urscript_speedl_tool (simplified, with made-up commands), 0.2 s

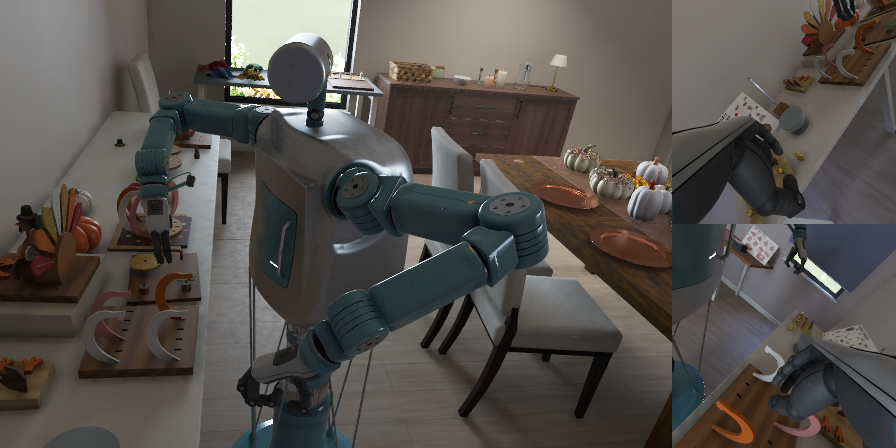R -338 672 1129, 10 100 2, 18 0 -98, 13, tips 15 33 124, 24 61 126, 6 61 125. L -27 625 620, 0 100 0, 100 0 -9, 20, tips 17 -22 106, 17 -71 108, 6 -44 74. Base. Camera 907, 5 43 90, 99 -11 0

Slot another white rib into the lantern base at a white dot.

right: speedl(in_tool([0.017, 0.273, 0.045, 0.00, 0.00, 0.00]), a=5)
right: rq_move(221)
right: set_thumb([0.000, 0.000, 0.000])
right: set_index([0.000, 0.000, 0.000])
right: set_middle([0.000, 0.000, 0.000])
left: speedl(in_tool([0.000, 0.000, 0.000, 0.00, 0.00, 0.00]), a=5)
left: rq_move(202)
left: set_thumb([0.000, 0.000, 0.000])
left: set_index([0.000, 0.000, 0.000])
left: set_middle([0.000, 0.000, 0.000])
set_base([0.000, 0.000, 0.00])
